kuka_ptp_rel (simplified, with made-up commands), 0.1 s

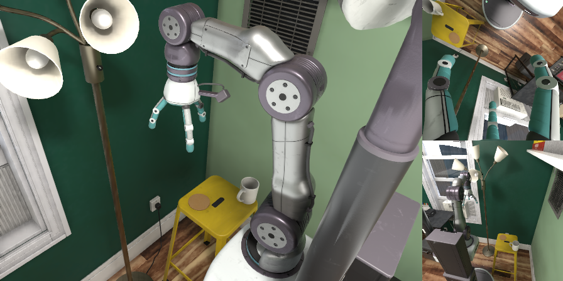R joints -8 2 83 95 -82, 323 37 1270, 0 0 -100, 0 100 0, 119, tips 0 -69 123, 59 34 123, -59 34 123. Torso joints 698. Camera -77 435 1653, 50 -63 -59, -75 -65 6

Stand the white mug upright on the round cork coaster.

SET_torso({t1 -9.1})
